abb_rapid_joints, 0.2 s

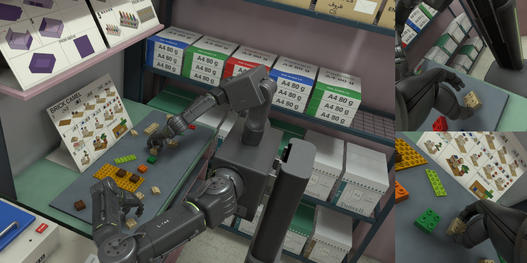R joints 96 60 -122 121 36 -58 88, 492 -239 38, 0 0 -100, 100 -8 0, 25, tips 13 22 104, 19 60 105, 5 60 105, -8 34 52, -18 33 47. L joints 69 64 -84 117 111 -67 -71, 365 178 61, 0 0 -100, 42 91 0, 43, tips 13 -11 104, 20 -67 106, 5 -67 105, -8 -33 55, -18 -33 50. Torso joints 738. Base. Camera -49 920 1024, 24 -80 -56, -92 -38 14
T_ROB_R: MoveAbsJ [95.7,60.0,-121.6,121.2,36.2,-57.8,88.1], vmax, fine, tool0;
T_ROB_R: g_MoveTo 25.2;
T_ROB_R: Set_thumb [12.7,22.2,104.0];
T_ROB_R: Set_index [19.2,59.9,105.2];
T_ROB_R: Set_middle [5.3,60.1,104.6];
T_ROB_R: Set_ring [-8.0,33.7,52.2];
T_ROB_R: Set_little [-17.7,33.2,47.2];
T_ROB_L: MoveAbsJ [69.2,64.4,-84.4,117.2,110.9,-66.7,-71.1], vmax, fine, tool0;
T_ROB_L: g_MoveTo 43.2;
T_ROB_L: Set_thumb [12.8,-11.5,104.4];
T_ROB_L: Set_index [19.7,-67.1,105.6];
T_ROB_L: Set_middle [5.2,-67.5,105.3];
T_ROB_L: Set_ring [-8.5,-33.3,55.1];
T_ROB_L: Set_little [-18.0,-32.7,50.3];
Set_torso [737.7];
Set_base [0.0,0.0,0.0];

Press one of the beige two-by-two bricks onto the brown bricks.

T_ROB_R: MoveAbsJ [99.7,59.0,-119.7,123.2,42.0,-61.3,86.4], vmax, fine, tool0;
T_ROB_R: g_MoveTo 10.5;
T_ROB_R: Set_thumb [15.7,51.2,92.0];
T_ROB_R: Set_index [18.2,42.9,100.2];
T_ROB_R: Set_middle [4.3,45.1,99.6];
T_ROB_R: Set_ring [-8.0,33.7,50.2];
T_ROB_R: Set_little [-17.7,33.2,45.2];
T_ROB_L: MoveAbsJ [69.3,64.5,-84.3,117.3,111.1,-66.9,-71.0], vmax, fine, tool0;
T_ROB_L: g_MoveTo 43.0;
T_ROB_L: Set_thumb [12.8,-12.0,104.5];
T_ROB_L: Set_index [19.8,-67.3,105.6];
T_ROB_L: Set_middle [5.2,-67.7,105.3];
T_ROB_L: Set_ring [-8.5,-33.3,55.0];
T_ROB_L: Set_little [-17.5,-33.3,50.5];
Set_torso [735.8];
Set_base [-0.1,-0.2,0.0];
